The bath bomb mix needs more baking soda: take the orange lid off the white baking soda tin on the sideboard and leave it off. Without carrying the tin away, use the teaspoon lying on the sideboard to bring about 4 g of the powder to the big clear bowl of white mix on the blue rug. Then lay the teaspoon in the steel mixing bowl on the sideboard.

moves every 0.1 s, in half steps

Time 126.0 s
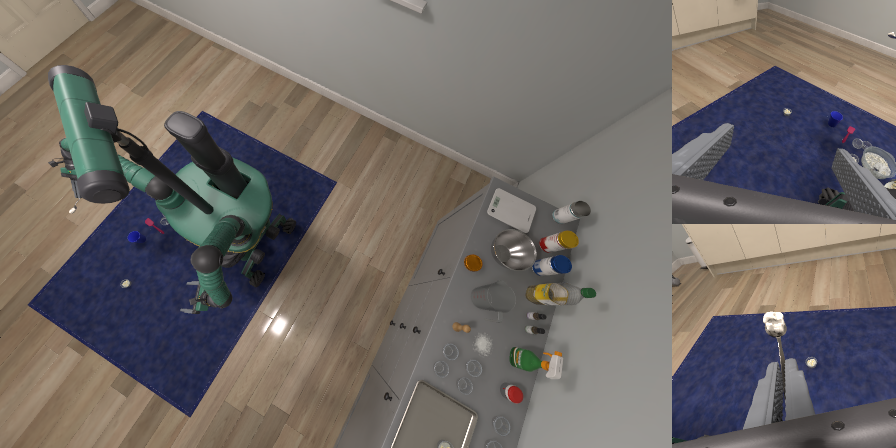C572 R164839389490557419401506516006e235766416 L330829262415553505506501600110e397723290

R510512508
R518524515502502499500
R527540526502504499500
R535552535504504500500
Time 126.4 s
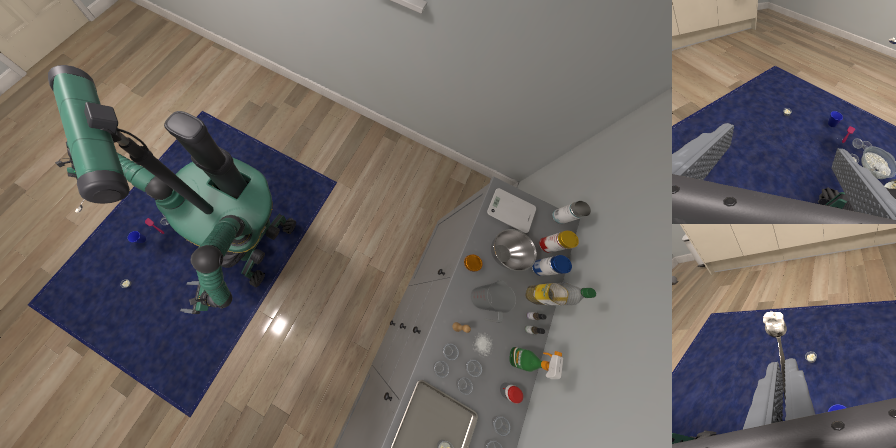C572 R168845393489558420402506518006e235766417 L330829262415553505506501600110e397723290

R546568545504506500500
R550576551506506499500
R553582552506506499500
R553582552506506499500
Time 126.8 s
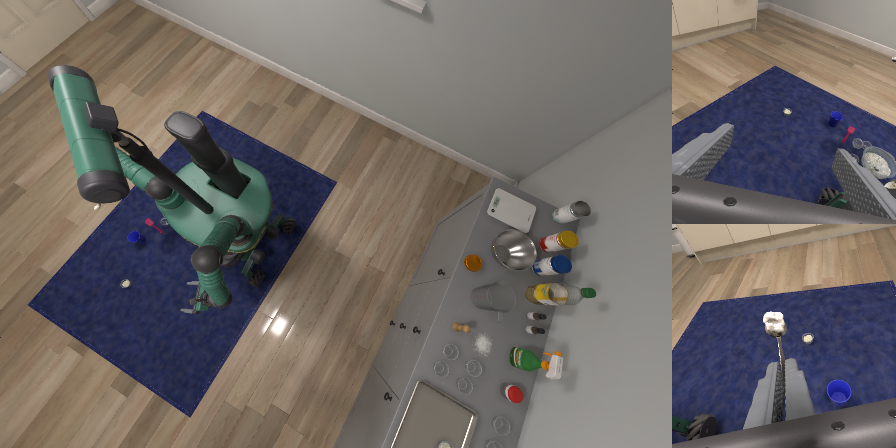C572 R178861403486561422403506522006e238769423 L330829262415553505506501600110e397723290

R556582553506506499500 L503502501
R556582553506506499500
R556584550506508499500
R556584546506508499500
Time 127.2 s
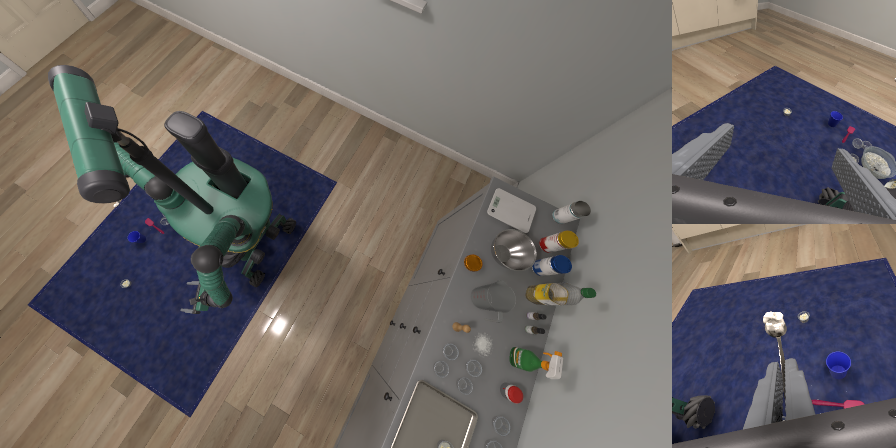C572 R189878414483564425404506528006e241776430 L330829262415553505506501600110e397723290

R557584543506506499500
R558584542506506499500
R560586541506508499500
R560586536506508499500
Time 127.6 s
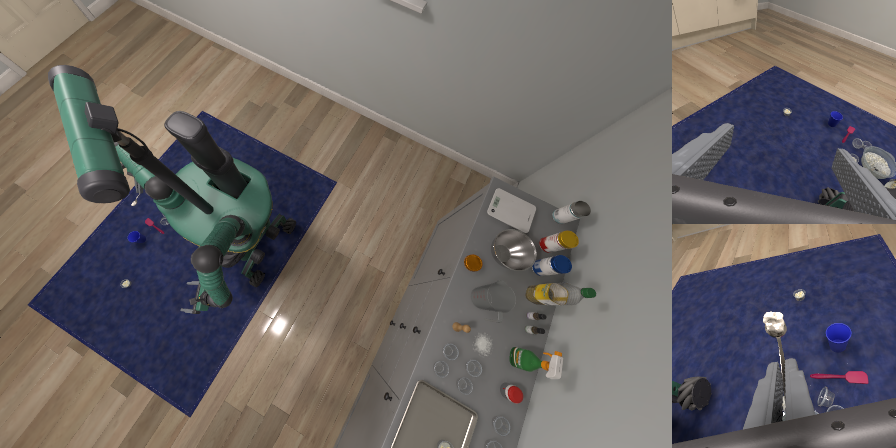C572 R201895422480567429406506533006e245786436 L330829262415553505506501600110e397723290

R560586534506506499500
R562586533508506498500
R564586532508508498500
R562586528506508499500
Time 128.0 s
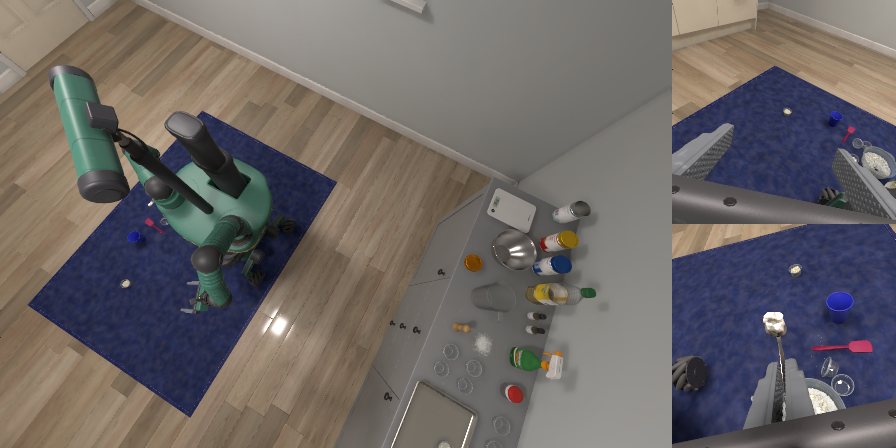C572 R214913429477571433407506537006e251798440 L330829262415553505506501600110e397723290

R561586526506508499500
R559586527506508499500
R553576526506506499500
R545562520506506499500
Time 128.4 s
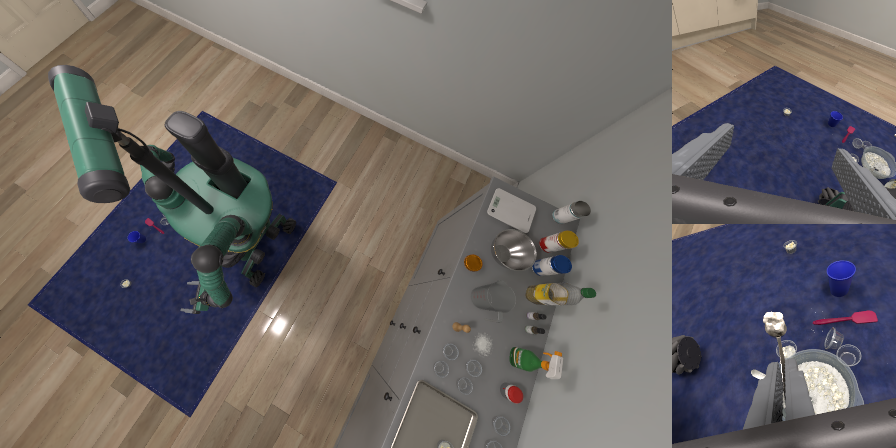C572 R225929434475573436409506542006e259812442 L330829262415553505506501600110e397723290

R532546514
R522532510
R511518507
hold
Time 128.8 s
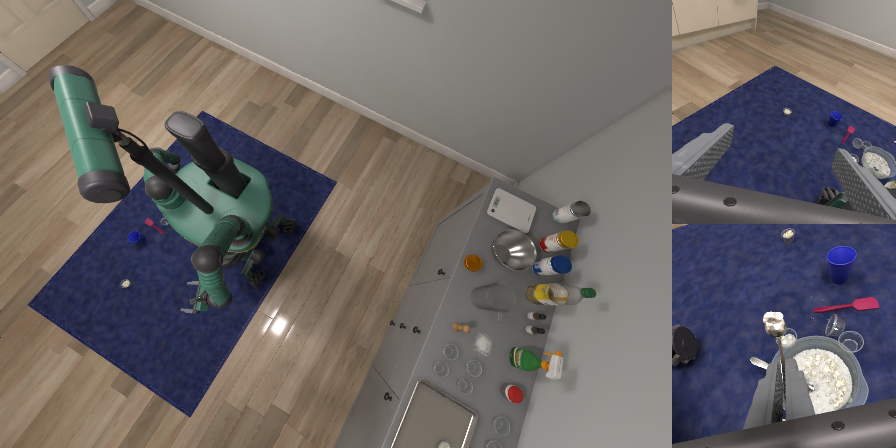C572 R229935436475574438410505543006e264819441 L330829262415553505506501600110e397723290

hold
hold
hold
hold
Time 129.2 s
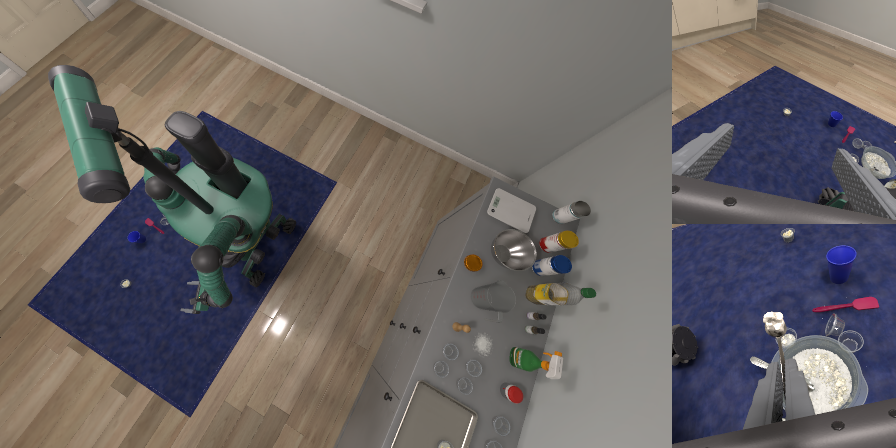C572 R229935436475574438410505543006e264819441 L330829262415553505506501600110e397723290

R500504500
R498506501
hold
hold
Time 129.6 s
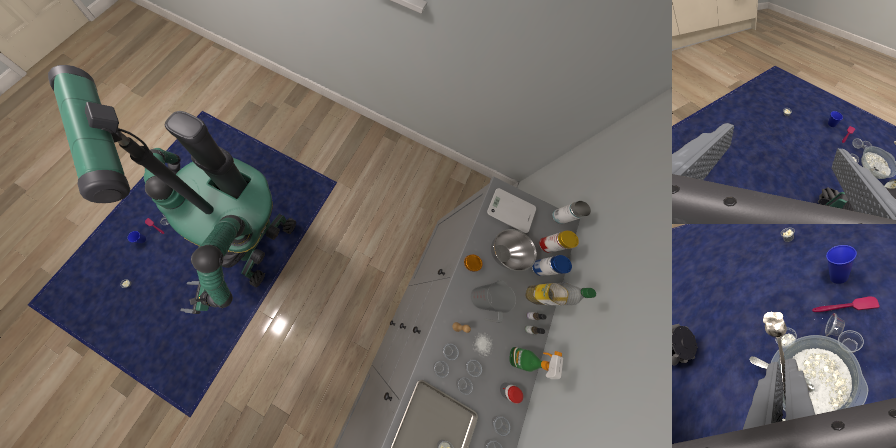C572 R229935436475574438410505543006e264820441 L330829262415553505506501600110e397723290

R500502500500502500500
hold
hold
R500510500e497502502 L500512500e499506505
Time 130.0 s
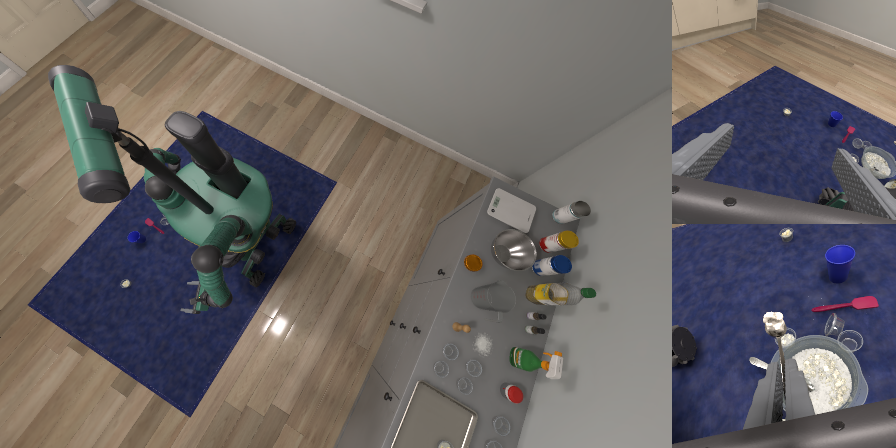C572 R229936436474574438410505544006e264820441 L330829262415553505506501600110e397723290

R500528500e497518502 L500530500e499522505
R500544500e498536501 L502546499e499538503
R499552503e502546499 L502552499e500544500
R501554502e502550499 L502554499e502544499
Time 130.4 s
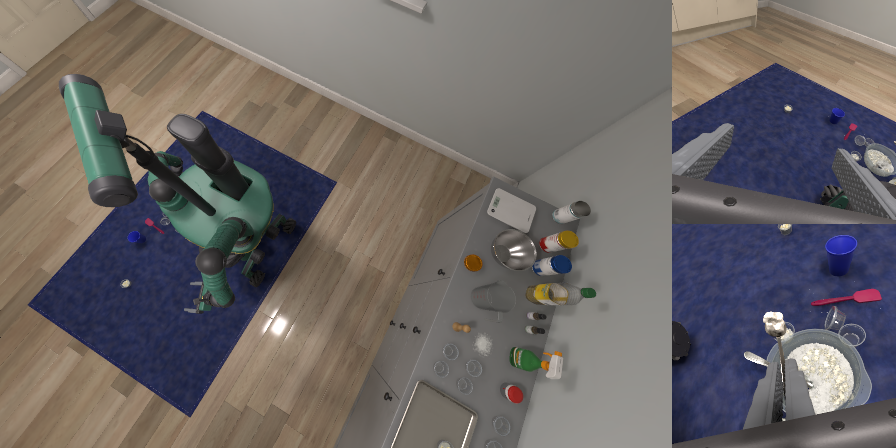C572 R229945436474574438410506544006e264828441 L330839262415553505506501600110e397731289

R500548500e498540501 L502548499e499542503
R500536500e492522507 L502536499e497532514
Re492504510 Le498514515
L501506502
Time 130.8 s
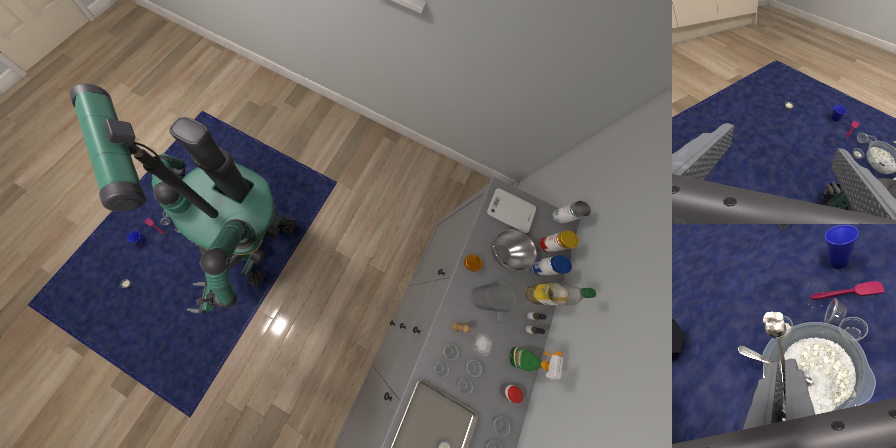C572 R229950436474574438410505544006e264834441 L330844262415553505506501600110e397738290

hold
hold
hold
hold
R494506509504502500500
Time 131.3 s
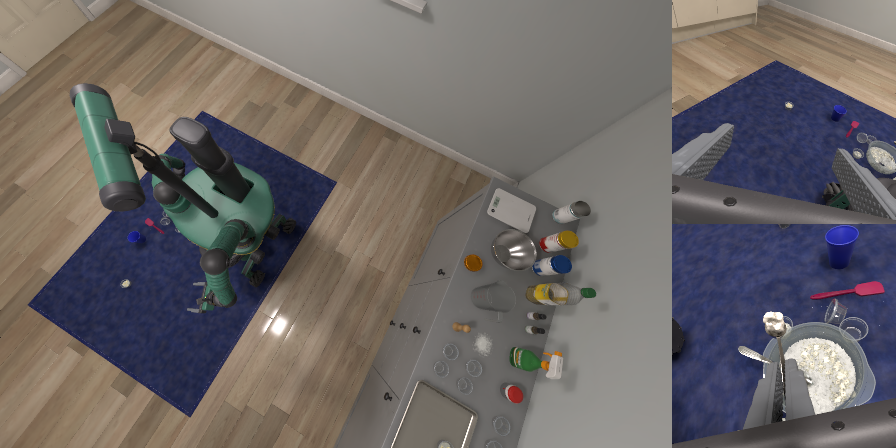C572 R229950436474574438410505544006e264834441 L330844262415553505506501600110e397738290

R485508518510506497500
R474512530516510492500
R467516539522512489500
R465522538527512486500
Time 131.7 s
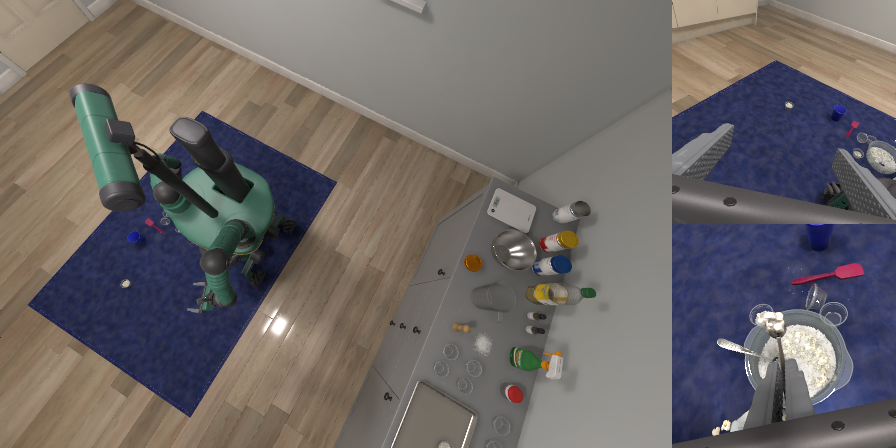C572 R223953442475583449414505551006e260832440 L330844262415553505506501600110e397738290

R468526531531512486500
R475528517535508484500
R486528504535504481500
R491526494535502481500
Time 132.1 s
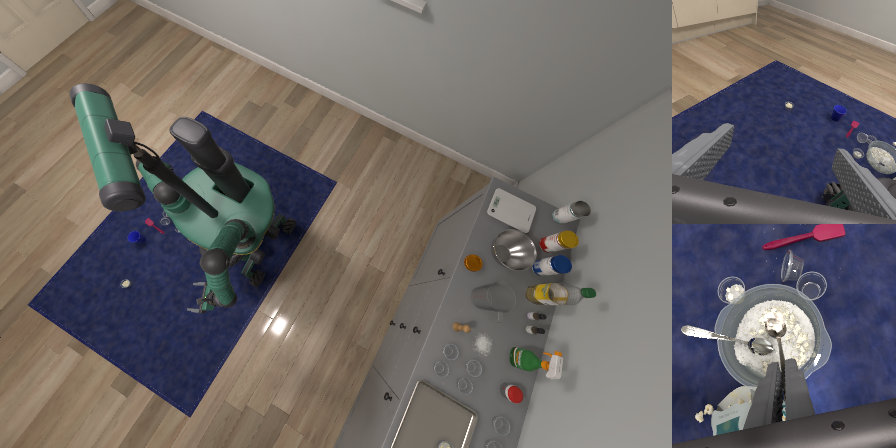C572 R219959445484594472417503556006e250827434 L330844262415553505506501600110e397738290

R493524488534500479500
R492520486536500478500
R491514485536500478500
R490504483534500479500
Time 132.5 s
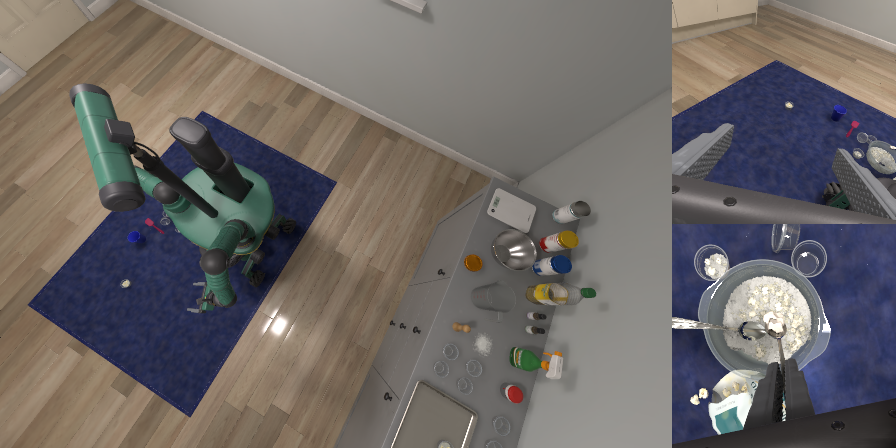C572 R217962442498600496417501556006e237824419 L330844262415553505506501600110e397738290

R490496483534500479500
R490492483534500479500
R490492483535500481500
R488492484532500483500
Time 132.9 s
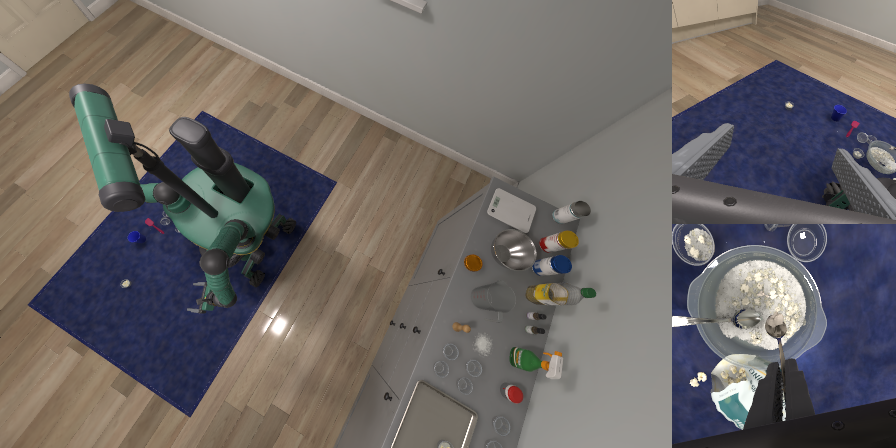C572 R215960438512597519418499557006e230828393 L330844262415553505506501600110e397738290

R491494485526500484500
R493496488519500489500
R496498493514500492500
hold
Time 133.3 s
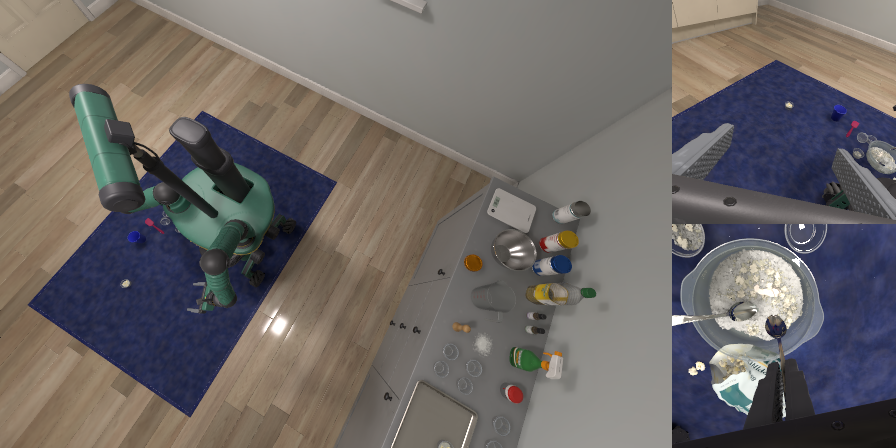C572 R214959436519593531418498557006e232835378 L330844262415553505506501600110e397738290

R500500500
hold
hold
hold
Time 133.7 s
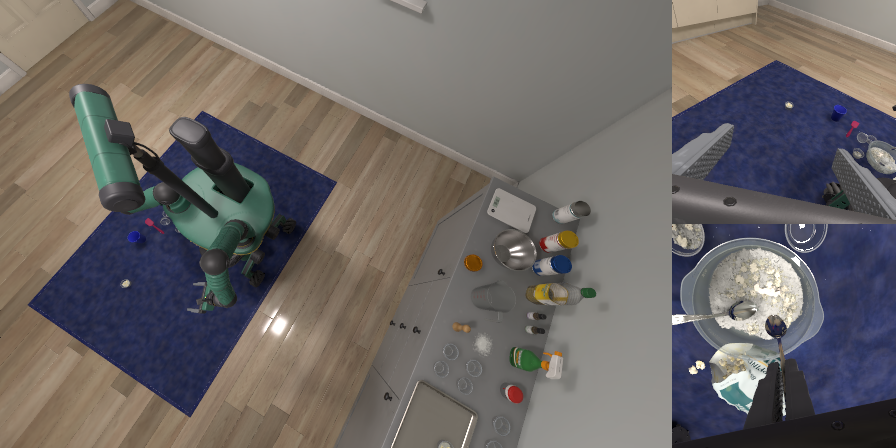C572 R214959436520593531418498557006e232836378 L330844262415553505506501600110e397738290

R500482500498496501500 L503496501
R499460498496492500500 L503492498
R500432496487490498500 L505488497
R501412495484488496500 L508484498500498500500
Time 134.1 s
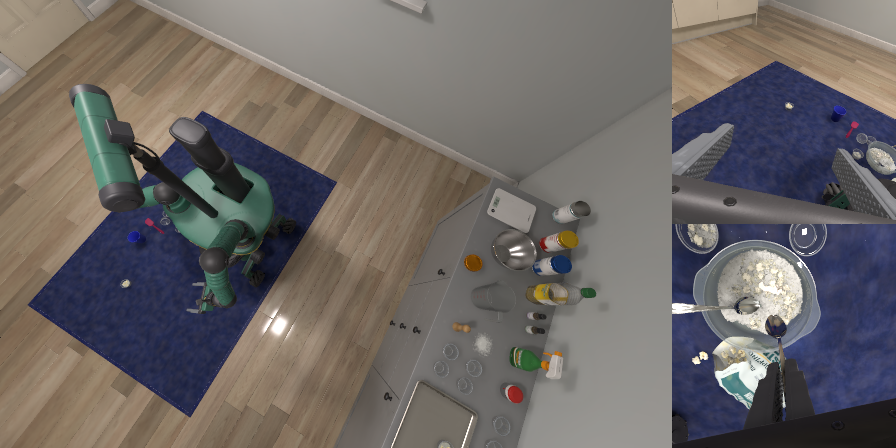C572 R213949436517595528414501551006e228826378 L330842261415553505506501600110e397737291

R501398490482484497500 L510478497
R500394481482484497500 L509474495
R498394466482484497500 L510468494500498500500
R493400450482486497500 L510464494
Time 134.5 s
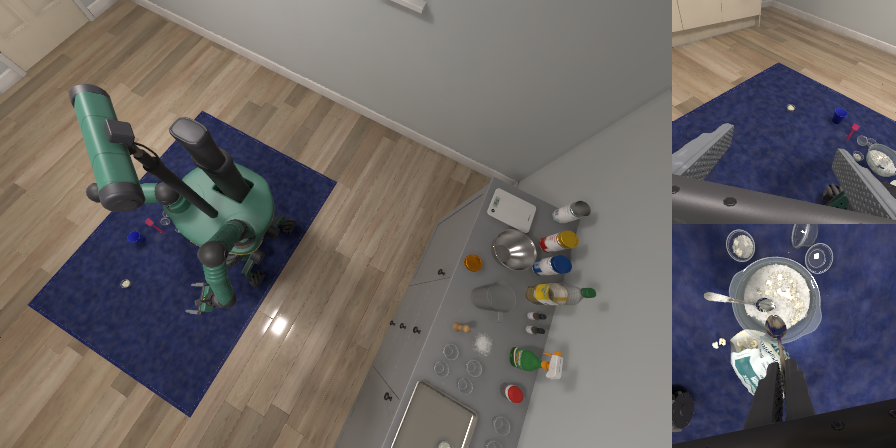C572 R213927430515597518409507540006e224800381 L332836260416553503504501600110e396734296

R490408438484486496500 L512460493500498500500
R490414429486486497500 L512460493501498502500
R488416423486488497500 L514460492501498502500
R487418421485488498500 L514460492
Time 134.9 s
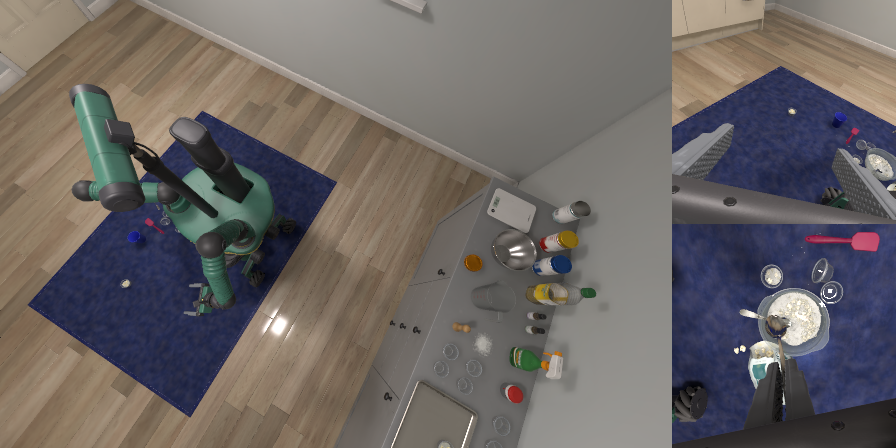C572 R210909416515598510405512530006e227781374 L334827259415553502503500600110e395730303

R488418423485488498500 L514458492500498500500
R488418423486488497500 L512458493500496500500
R488418423486488497500 L512458493
R487418421486488497500 L512460493498498501500
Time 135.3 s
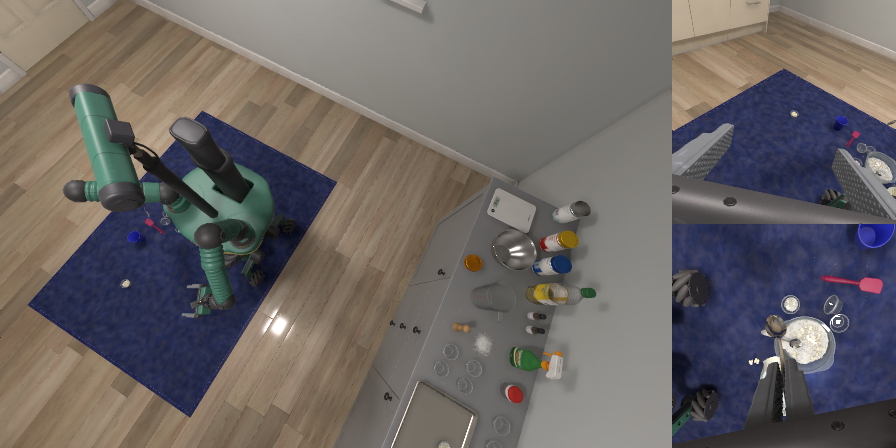C572 R208892399516599501403515520006e234766367 L337818257416553500501500600110e394727310

R487418421485488498500 L512460493499498503500
R490416422485488498500 L512460493501498502500
R490416422486488499500 L514458492500498500500
R490416422487488498500 L514458492500496500500
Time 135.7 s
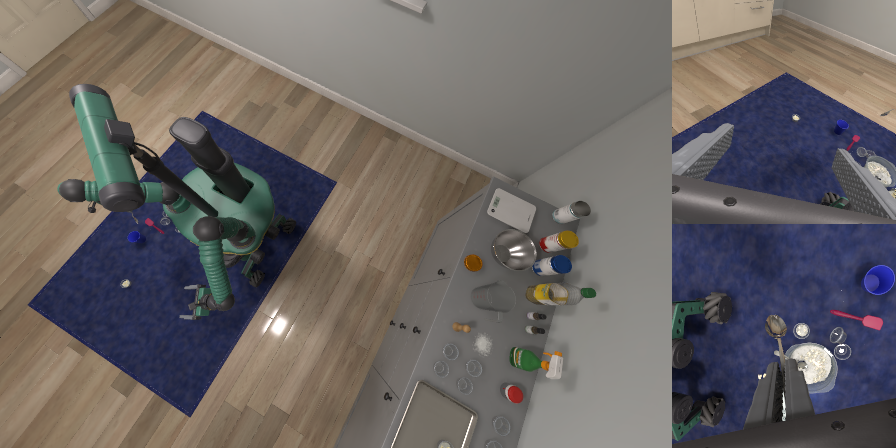C572 R205874383516598493402517510006e242754363 L339809255415553499499501600110e393725316

R494416421486488497500 L512458493
R497416422485488498500 L512458493
R503416423485488498500 L514460492501498502500
R505414424485488498500 L514460492
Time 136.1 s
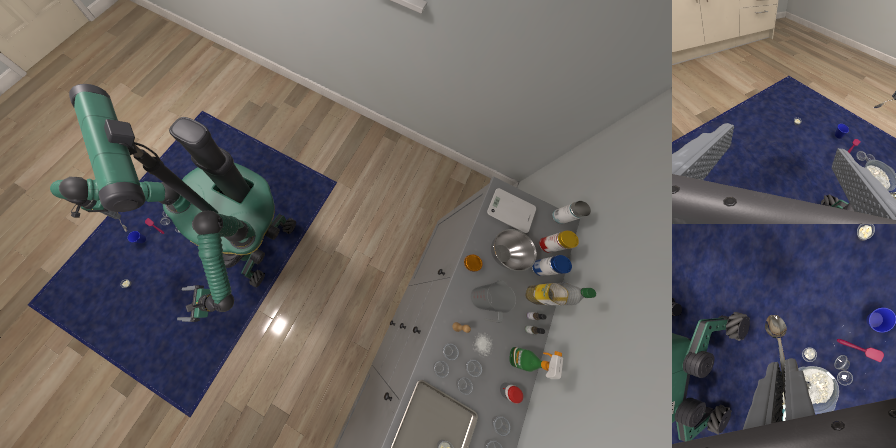C572 R205856367518597485402518499006e252745361 L341800253415553497497500600110e392724321

R508414425487486498500 L512460493500498500500
R513414424487486498500 L512458493498498501500
R517416424485488498500 L512458493498496501500
R520416425485488498500 L514460492
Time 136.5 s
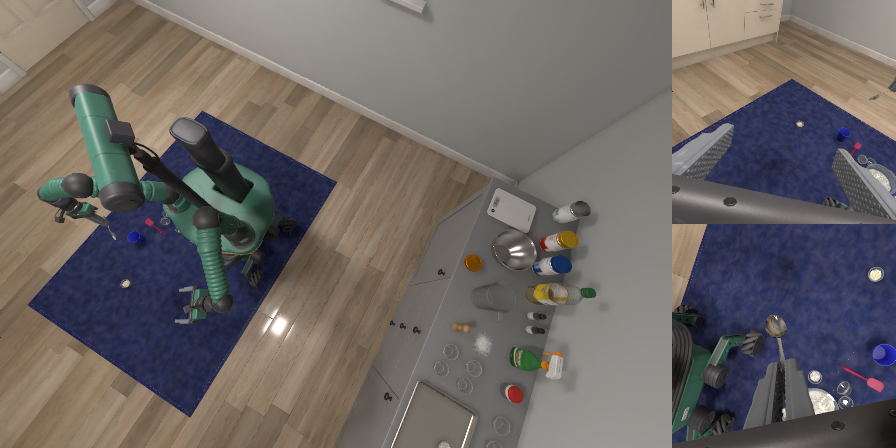C572 R208838351521595478402518488006e261738361 L344791252416553495495501600110e391723325

R524416427485488498500 L512458493
R526416428485486498500 L512460493501498502500
R532416429485486498500 L512460493
R535416430486488497500 L514458492500496500500
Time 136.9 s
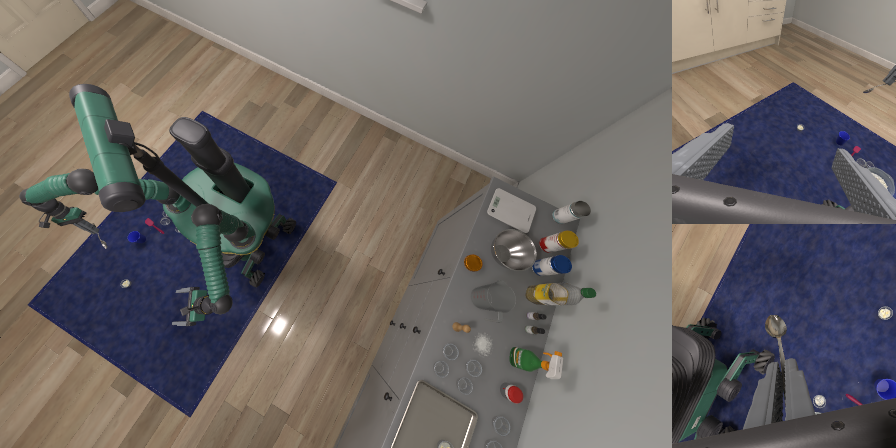C572 R213821336524592471404518477006e269732363 L346782250415553495494500600110e391723327

R537416430487488498500 L514458492
R541418433486488499500 L513458494
R544418434485488498500 L512460493499498503500
R547418434485488498500 L512460493
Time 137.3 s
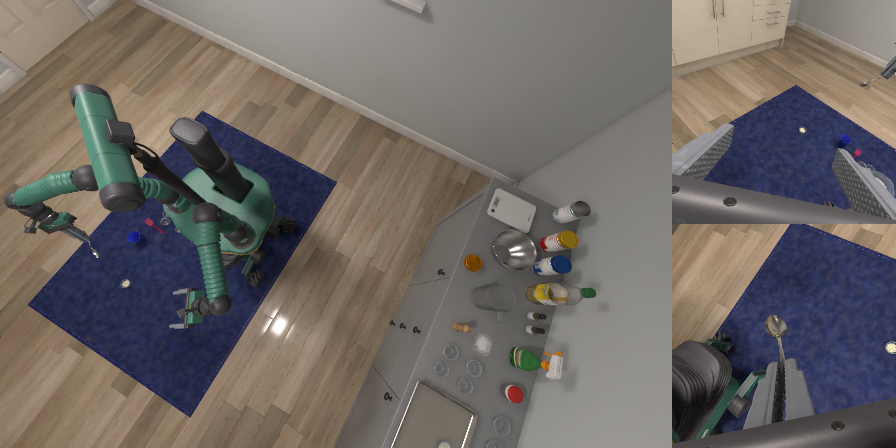C572 R222803322527589464407516468006e277729365 L348773248416553493492500600110e391723328

R547418434486486497500 L512458493500498500500
R547418434487486498500 L512458493500496500500
R545420435486488499500 L512460493
R547420434485488498500 L512460493
